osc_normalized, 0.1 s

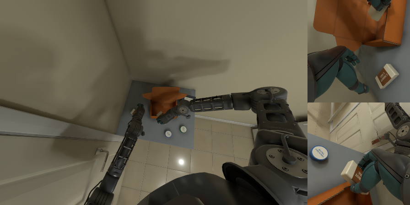R 349 -165 129, 34 10 -94, -30 95 0, 45, tips 15 12 124, 21 72 125, 4 73 125, -13 73 121. L 479 0 141, 54 28 -79, -51 86 -5, 73, tips 15 -3 125, 21 -91 125, 4 -91 125, -12 -92 122. Base. Head -24 68. Camera 212 -24 912, 34 -16 -93, -41 -91 0

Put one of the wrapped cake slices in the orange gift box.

[0.068, -0.088, 0.004, 0.000, 0.001, -0.151, 0.37, 0.000, 0.000, 0.000, 0.000, 0.000, 0.000, -0.007, -0.003, 0.000, -0.004, -0.006, 0.000, 0.008, -0.002, -0.110, 0.004, 0.036, 0.012, -0.52, 0.000, 0.000, 0.000, 0.000, 0.000, 0.000, 0.000, 0.000, 0.000, 0.000, 0.000, 0.000, 0.000, 0.000, 0.000, 0.000, 0.000]
